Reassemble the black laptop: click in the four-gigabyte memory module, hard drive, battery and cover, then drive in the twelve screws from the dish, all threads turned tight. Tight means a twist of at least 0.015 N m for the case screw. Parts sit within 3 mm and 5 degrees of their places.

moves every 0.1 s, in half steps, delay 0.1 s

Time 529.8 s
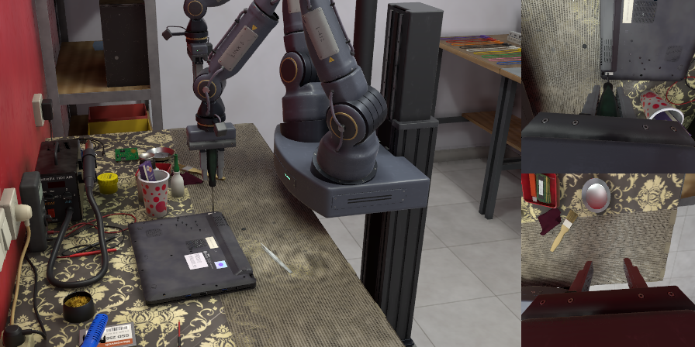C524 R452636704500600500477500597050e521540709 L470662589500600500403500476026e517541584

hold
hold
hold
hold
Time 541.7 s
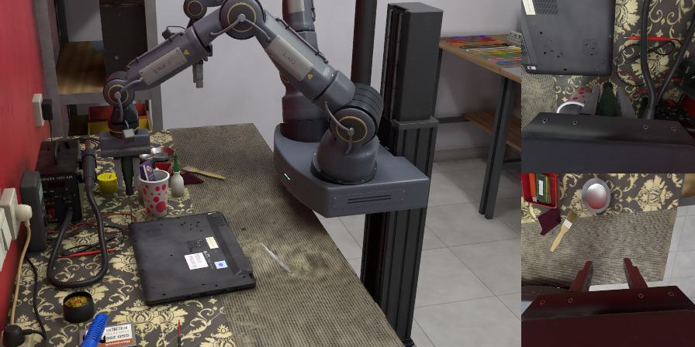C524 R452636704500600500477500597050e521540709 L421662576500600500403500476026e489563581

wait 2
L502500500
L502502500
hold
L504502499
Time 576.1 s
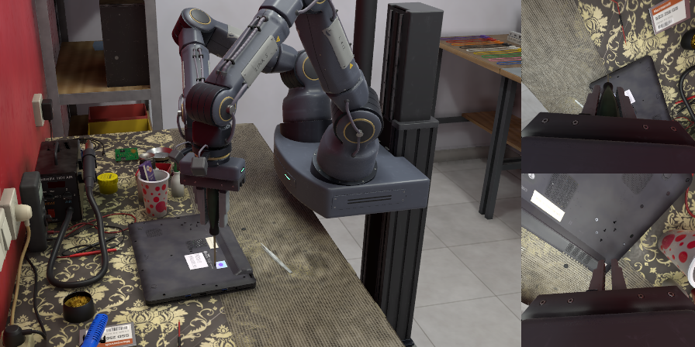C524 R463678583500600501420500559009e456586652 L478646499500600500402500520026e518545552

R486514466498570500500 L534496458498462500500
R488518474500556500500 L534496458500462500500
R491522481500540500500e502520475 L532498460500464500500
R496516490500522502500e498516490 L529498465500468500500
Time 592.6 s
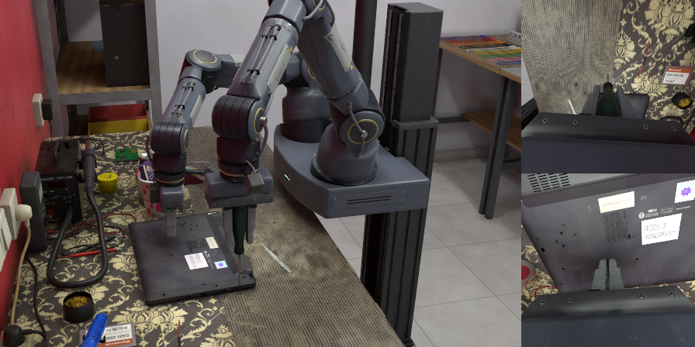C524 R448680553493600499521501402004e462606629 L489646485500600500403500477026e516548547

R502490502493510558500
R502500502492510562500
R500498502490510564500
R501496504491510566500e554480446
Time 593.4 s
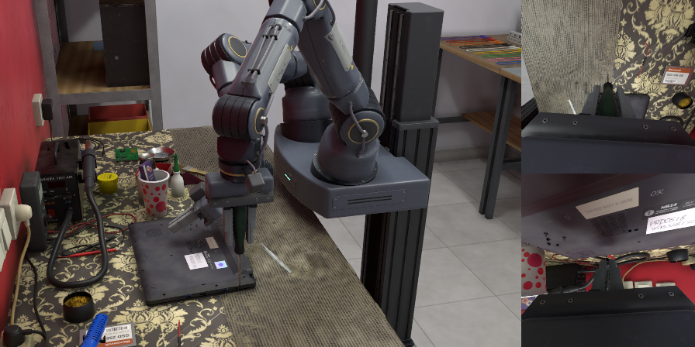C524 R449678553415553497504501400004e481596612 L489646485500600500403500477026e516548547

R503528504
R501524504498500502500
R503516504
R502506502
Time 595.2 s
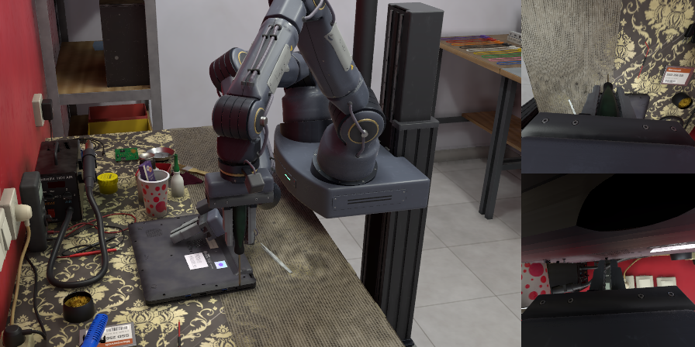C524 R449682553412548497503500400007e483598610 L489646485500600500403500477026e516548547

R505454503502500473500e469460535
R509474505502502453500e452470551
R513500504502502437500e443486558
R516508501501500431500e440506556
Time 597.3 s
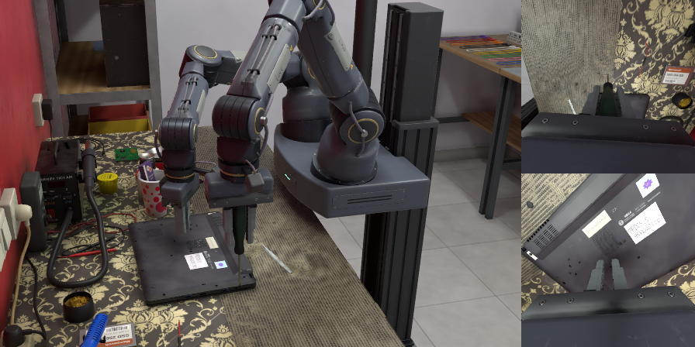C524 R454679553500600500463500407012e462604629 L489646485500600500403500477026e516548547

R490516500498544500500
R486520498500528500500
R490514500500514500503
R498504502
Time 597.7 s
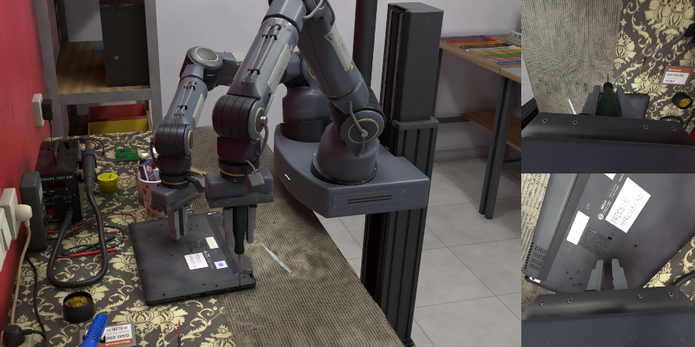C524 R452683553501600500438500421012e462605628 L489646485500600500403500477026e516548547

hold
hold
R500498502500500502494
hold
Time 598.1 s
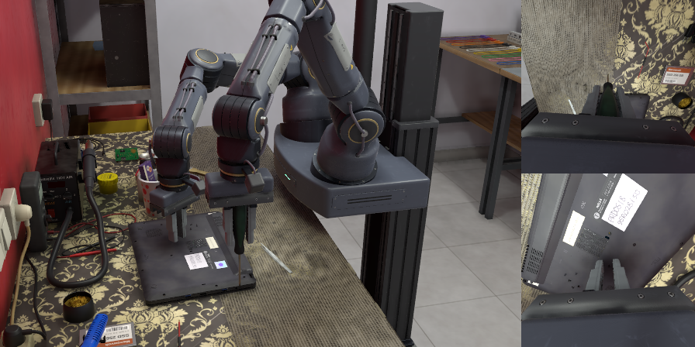C524 R451684553500600500438500422015e462605628 L489646485500600500403500477026e516548547

hold
hold
hold
hold
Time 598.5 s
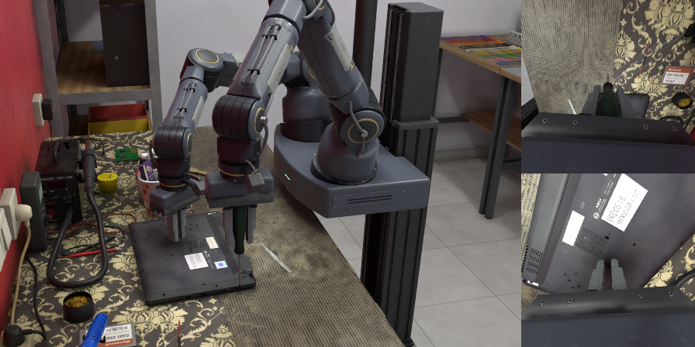C524 R451683553500600500438500422009e462605628 L489646485500600500403500477026e516548547

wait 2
R493498507500492500500e495512505
R486498512500484500500
R484500513500480500500
R486498512500482500500
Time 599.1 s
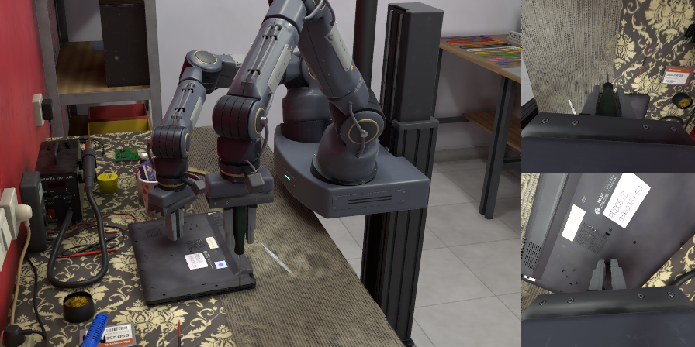C524 R449684554500600500444500417009e461607630 L489646485500600500403500477026e516548547

R491502510500490500500
R497506505
R502510502
R502510502
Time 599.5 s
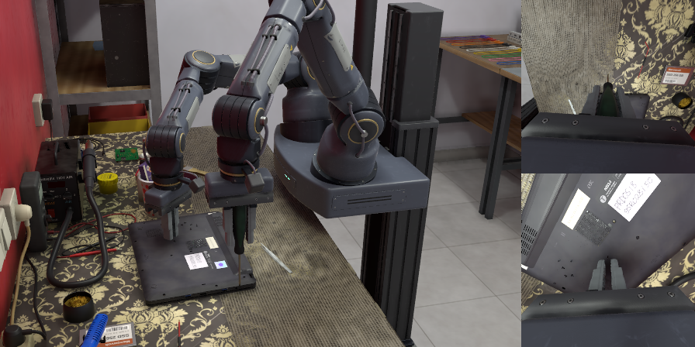C524 R447685555500600500449500414009e461607630 L489646485500600500403500477026e516548547

R502508502
R502504502
R502502502
R502502502
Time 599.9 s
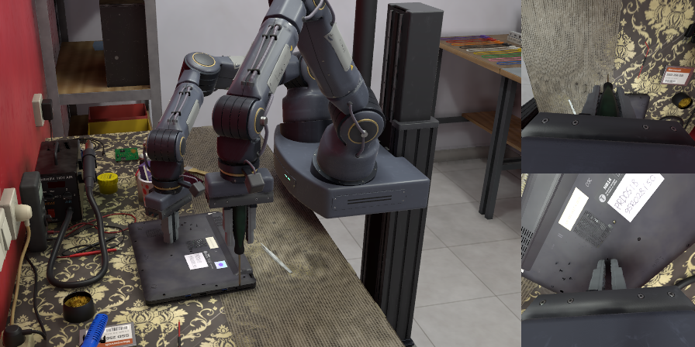C524 R448686555500600500449500414009e461608630 L489646485500600500403500477026e516548547

hold
hold
R500498502
hold
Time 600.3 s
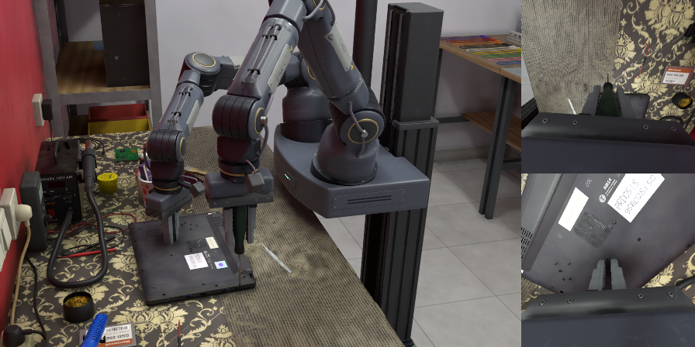C524 R448686555500600500449500414009e461608630 L489646485500600500403500477026e516548547

R500496502
hold
hold
hold
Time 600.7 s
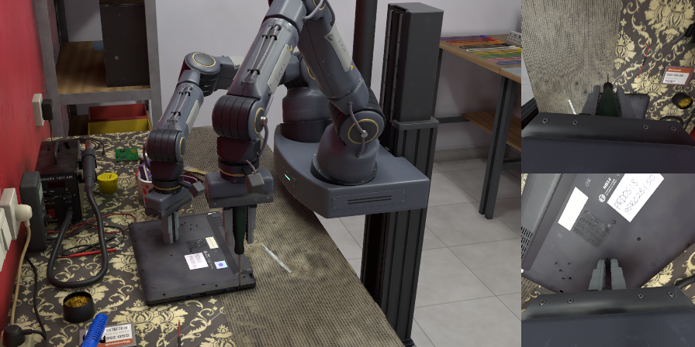C524 R448686555500600500449500414009e461608630 L489646485500600500403500477026e516548547

R502498502500500500491
hold
hold
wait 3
R500486502
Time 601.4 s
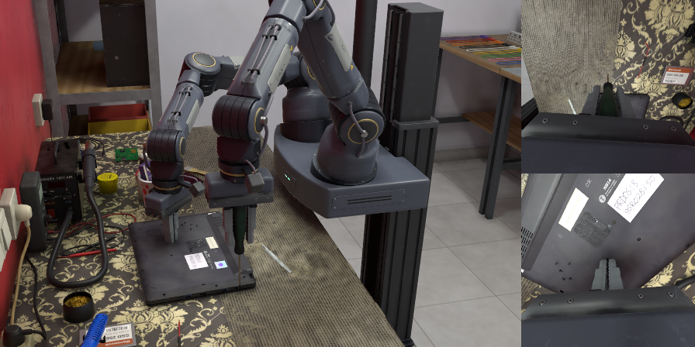C524 R448686555500600500449500414003e461608630 L489646485500600500403500477026e516548547

R502474502500500500509
R502478502
hold
hold
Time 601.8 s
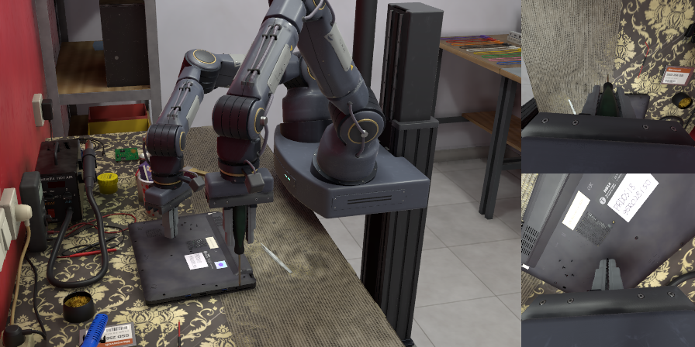C524 R448683555500600500449500414003e461606630 L489646485500600500403500477026e516548547

R501498504498500500509
R501498504498500500509
hold
R502498502500500500509
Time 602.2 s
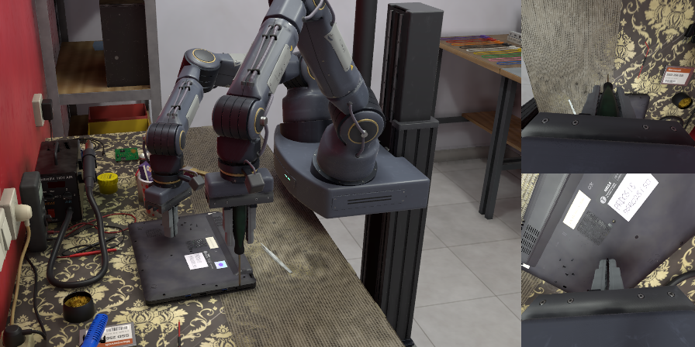C524 R448683555500600500449500414004e460606631 L489646485500600500403500477026e516548547

hold
hold
R498476500502494512500
R494458499504486526500
R491466497509478541500
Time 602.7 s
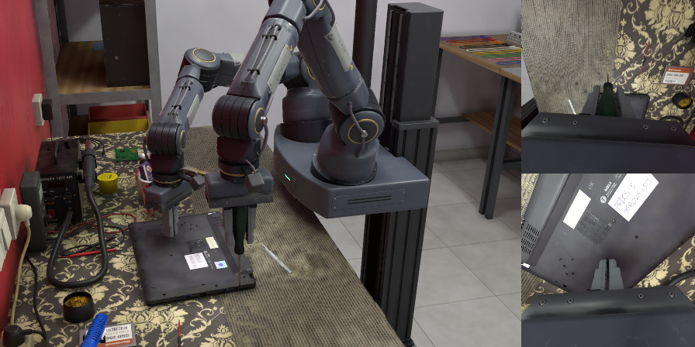C524 R447680555494600501452498412004e462601630 L489646485500600500403500477026e516548547

R490490500510472551500e526466475
R491500497509470557500e528472475
R491500497510470559500
R491498497510470559500
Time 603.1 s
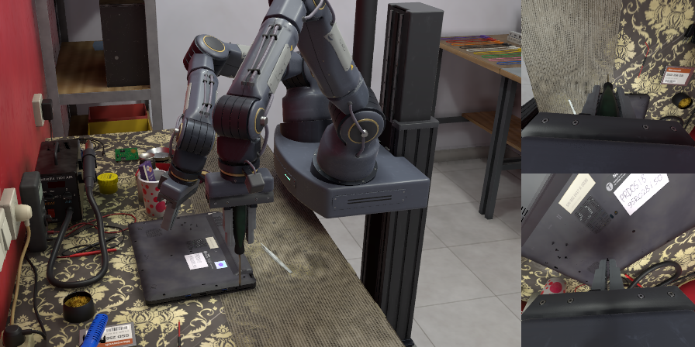C524 R445678554457590503473490404004e468594624 L489646485500600500403500477026e516548547

R493496497512470559500
R495496497511470557500
R497496494509472555500e542506459
R497502494509472553500
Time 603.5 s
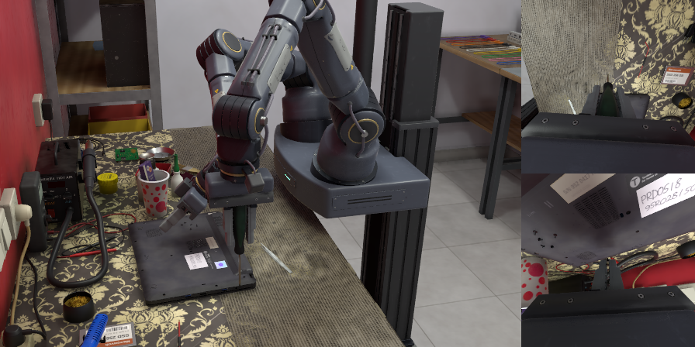C524 R443677553423564496500493400004e478592616 L489646485500600500403500477026e516548547

R499512494508474549500
R502522498505486530500
R502528500502496510500
R500524502
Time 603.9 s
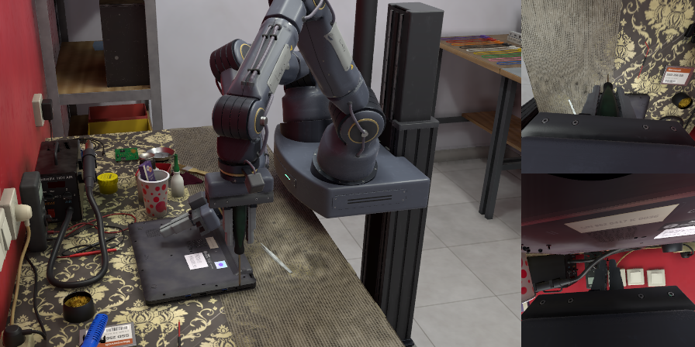C524 R443681551410541486515500401004e484598609 L489646485500600500403500477026e516548547

R501516504
hold
R500500502500500500509
hold
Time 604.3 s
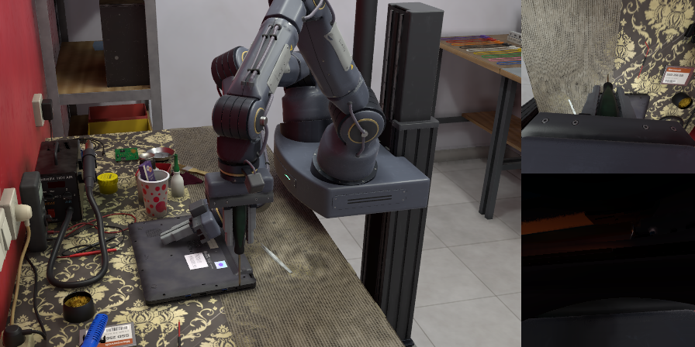C524 R443684551410541486515500401004e484599608 L489646485500600500403500477026e516548547

hold
hold
hold
hold
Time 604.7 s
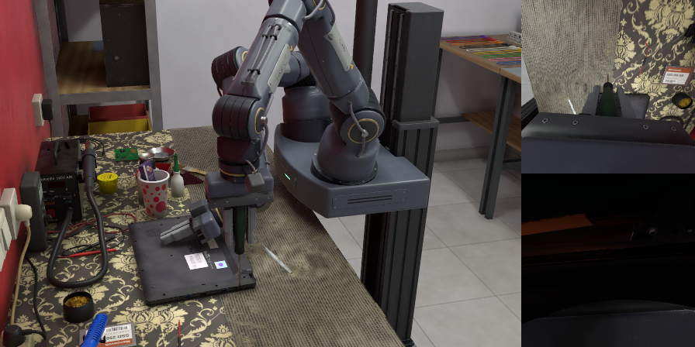C524 R443684551410540486515500401004e484600608 L489646485500600500403500477026e516548547

hold
R502498502500500500510
R502498502500500500505
R500498502
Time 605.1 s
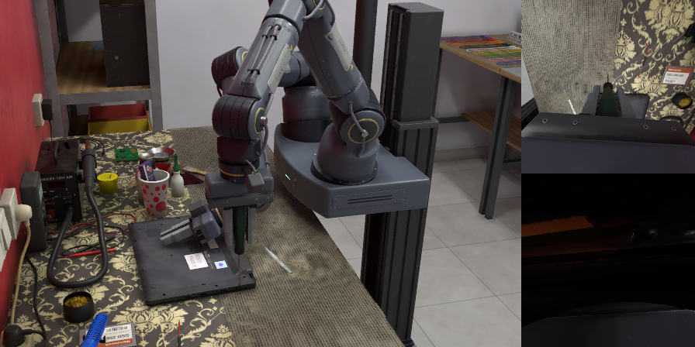C524 R443684551410541486515500401014e484600608 L489646485500600500403500477026e516548547

hold
hold
hold
hold
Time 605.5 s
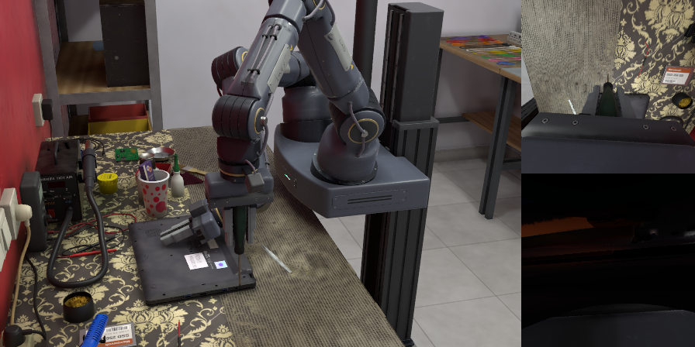C524 R443684551410541486515500401007e484600608 L489646485500600500403500477026e516548547

hold
hold
R502482502
R502464502500500498500e490476514
R503454504502500486500
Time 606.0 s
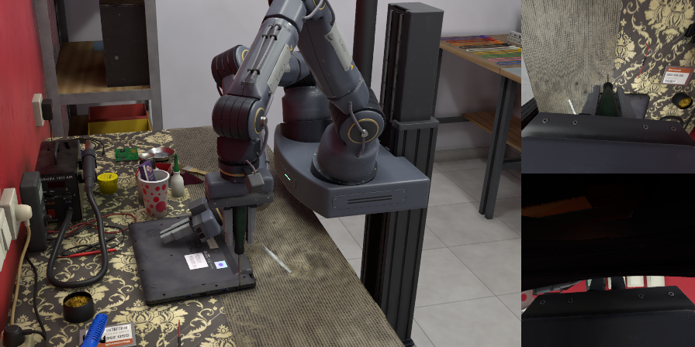C524 R443680551410541486515500401007e483597610 L489646485500600500403500477026e516548547

R503460506505500469500
R509476505508500448500
R513500504511500433500
R515508504511500429500e440506556
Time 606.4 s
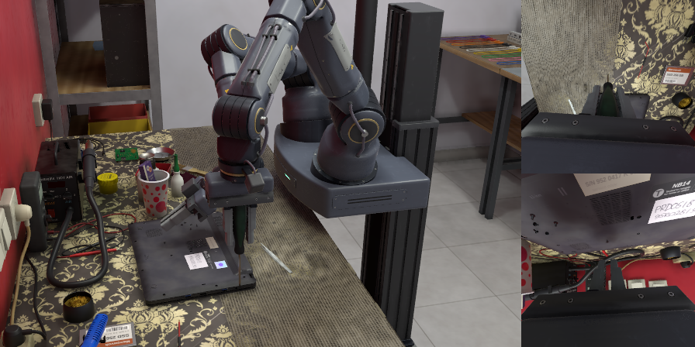C524 R445676552430570490515501401007e475588620 L489646485500600500403500477026e516548547

R519506503510500427500e442526552
R519504503512500427500e452542540
R521502505512500427500e461558523
R521502505510498436500e475558506
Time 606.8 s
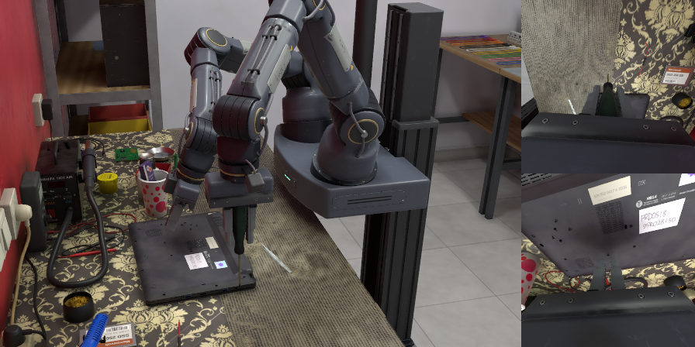C524 R448677552476597497515501401007e464596629 L489646485500600500403500477026e516548547

R517500505506498450500
R511498504503500471500
R505498503500500490500
hold
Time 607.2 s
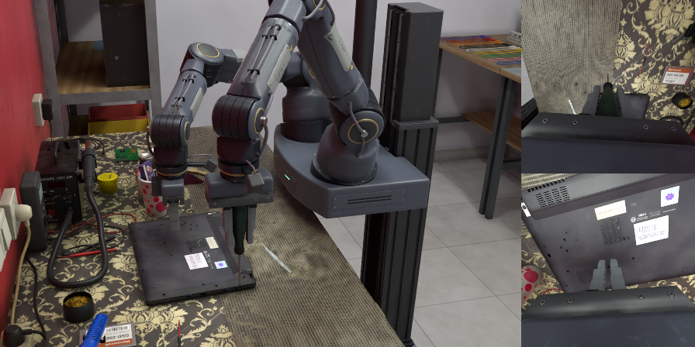C524 R450677553500600500515500401007e463602629 L489646485500600500403500477026e516548547

hold
R500484502 L483502529
R503468504 L463506559e483494533
R507448515 L452510577
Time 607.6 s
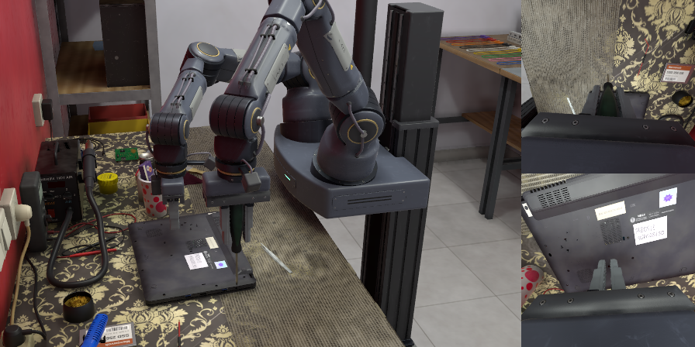C524 R451674553500600499515499401007e463600629 L485647490500600500403500477026e515547551

R513438532 L449510581
R524450559 L445512586
R536472581502500500500e472460578 L445512586
R540490595e473464583 L445512586
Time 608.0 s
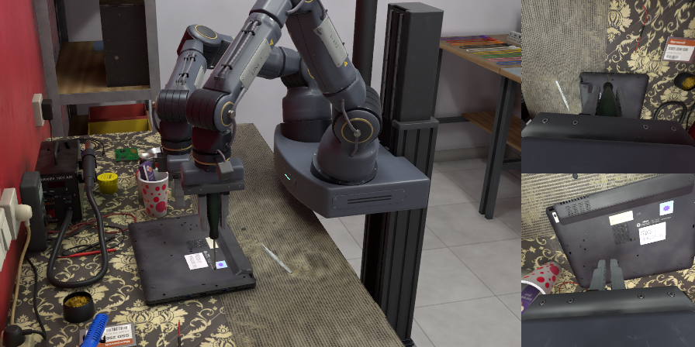C524 R455664564500600500516500401007e459590641 L473650508500600500403500477026e511546560

R540496595e481464580 L447510582
R540498595e487466579 L447512582
R542500594e491470579 L447512584
R542500596 L447512584
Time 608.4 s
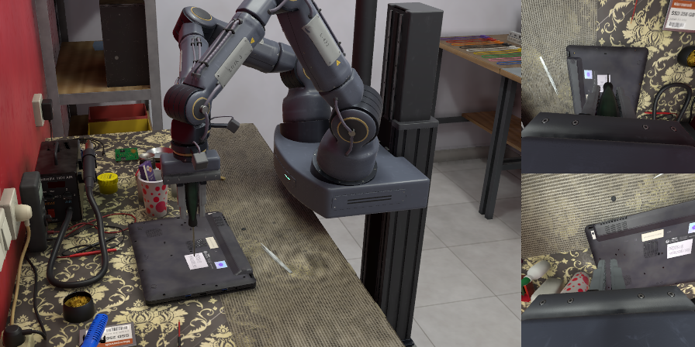C524 R463664582499600500516500401007e456584654 L463653524500600500403500477026e508547568

R540500595 L447510582
R540500595 L447512584
R540498595 L449512581
R542498592e512474575 L457510568
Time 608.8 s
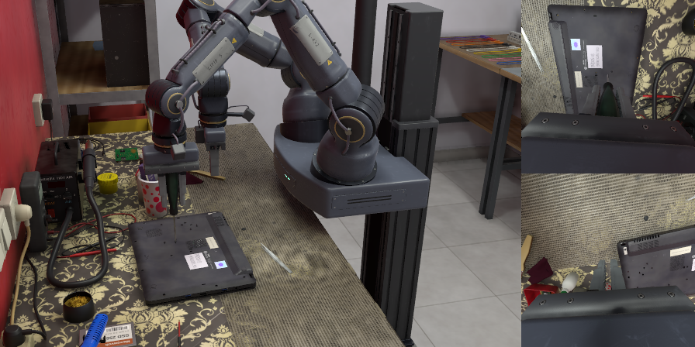C524 R472664605500600500515500401007e458574675 L449656544500600500403500477026e501551580

R539498589e516478572 L466506552
R533500578e517480564 L481502530
R529500562 L496500511
R515500532
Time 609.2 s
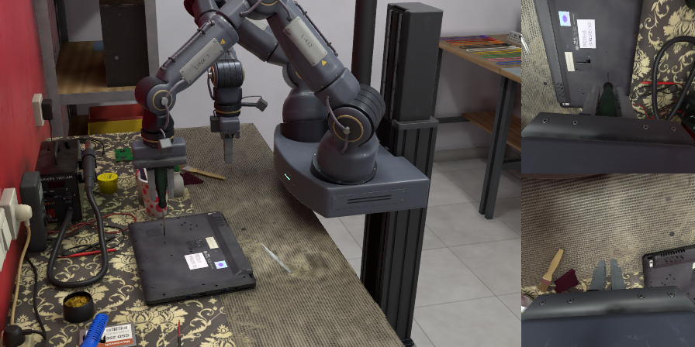C524 R480664622500600500516500401007e462570689 L445657551500600500403500477026e499553584

R506498511
hold
hold
hold
R502500500
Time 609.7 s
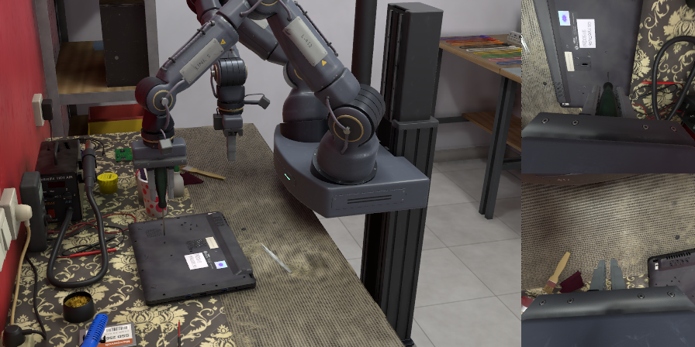C524 R480664623500600500516500401007e462569690 L445657551500600500403500477026e499553584

R502500498
R502500498
hold
R502500500 L502498500
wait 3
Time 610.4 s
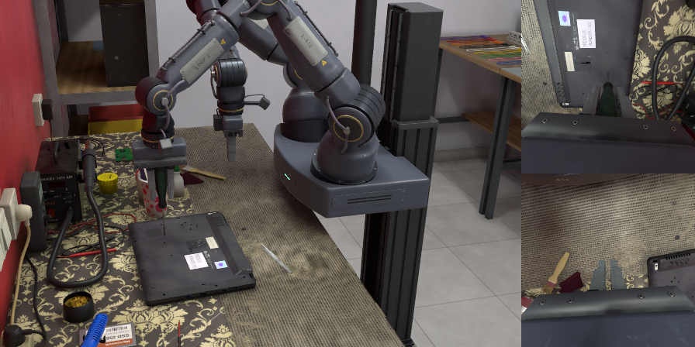C524 R480664623500600500516500401007e462569689 L445657551500600500403500477026e499553584

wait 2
L500506502
L499514504
L499516504
L500510502
L502506502
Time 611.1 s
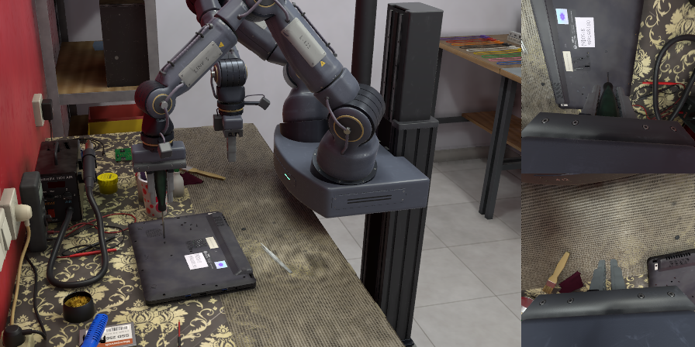C524 R480664623500600500516500401007e462569689 L444660551500600500403500477026e498554584

hold
hold
hold
L502500500
L502502500
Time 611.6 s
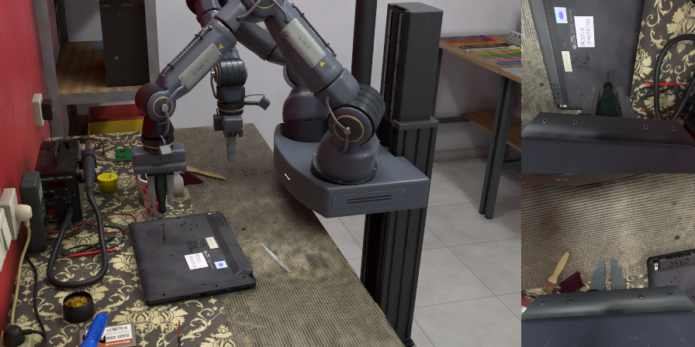C524 R480664623500600500516500401007e462569689 L444661552500600500403500477026e497554584

L502504500
hold
L502500500
hold
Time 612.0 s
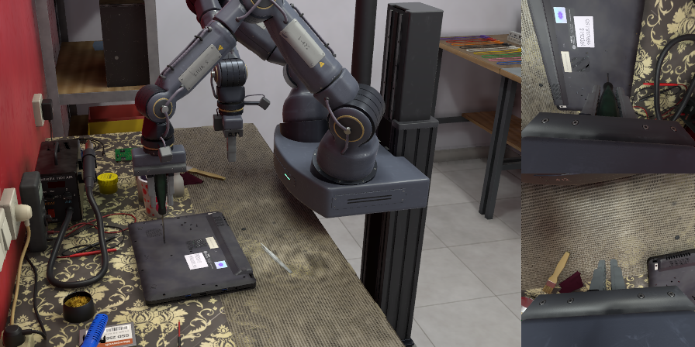C524 R480664623500600500516500401007e462569689 L444662551500600500403500477026e497554584

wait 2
L502486502
L508474499
L536478484
L565488467
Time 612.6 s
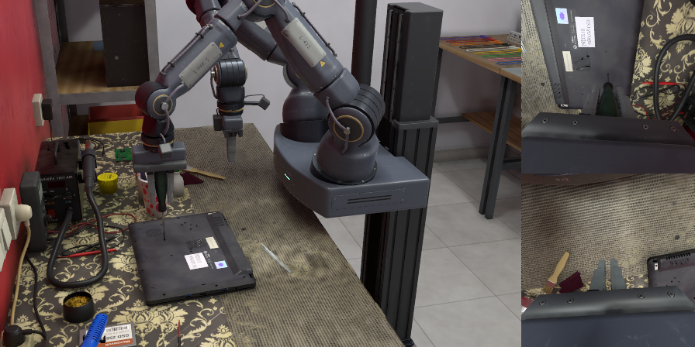C524 R480664623500600500516500401007e462569689 L445659551500600500403500477026e499553584

L575494461
L565496467e528480487
L539498481e514492498
L513498496e502498500
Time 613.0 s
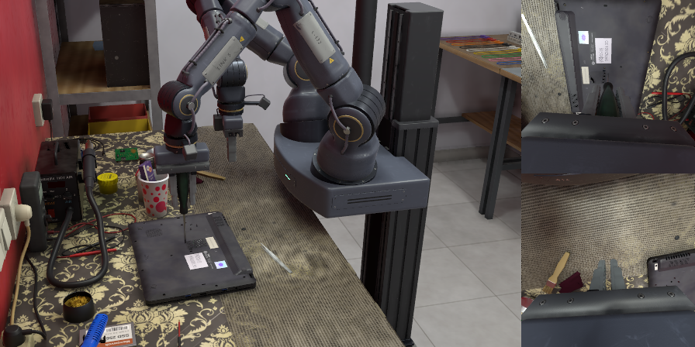C524 R480664622500600500516500401007e462570689 L460658543500600500403500477026e507547580

Le498500500
hold
hold
hold
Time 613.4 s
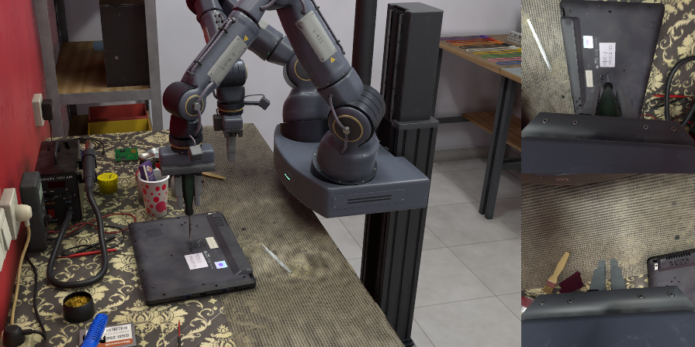C524 R480664623500600500516500401007e462570689 L460658543500600500403500477026e507547580

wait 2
L502506502
L502514502
L502514502
L500510500
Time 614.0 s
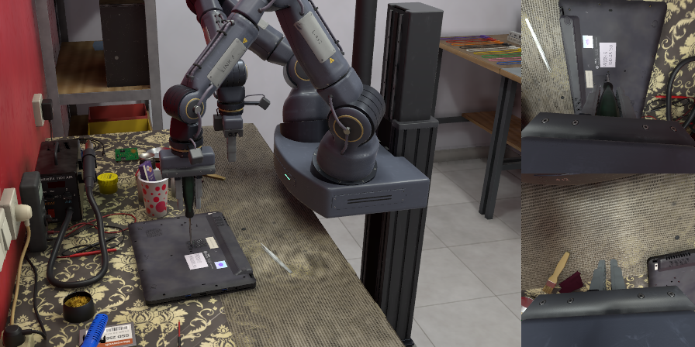C524 R480664623500600500516500401007e462570689 L460660544500600500403500477026e506548579

L502506500
L502502500
hold
hold
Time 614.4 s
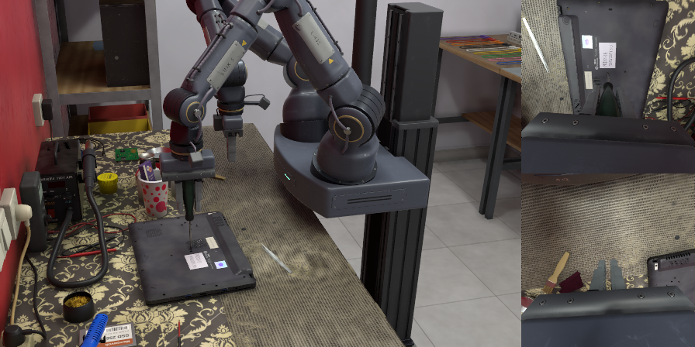C524 R480664623500600500516500401007e462570689 L460661544500600500403500477026e505548579

L500500502
hold
L502502500
L502502500
L502502500
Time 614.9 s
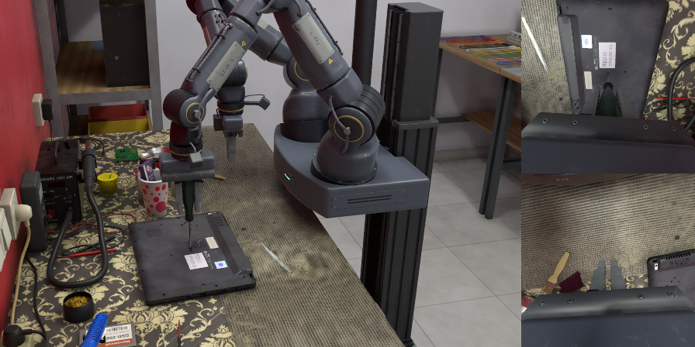C524 R480664623500600500516500401007e462570689 L460662544500600500403500477026e504549579

L502502502
L502502502
hold
hold
